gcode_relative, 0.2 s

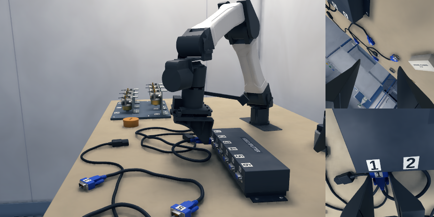R 344 -68 39, 6 -13 -99, 7 99 -13, 34. L 306 361 118, 66 -45 -60, 8 84 -54, 75. Camera 601 695 283, -18 -96 -20, -98 19 -2

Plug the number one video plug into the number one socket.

T1 G91 G1 X0.1 Y0.0 Z0.0 A0.1 B0.4 C-0.2 S23.9
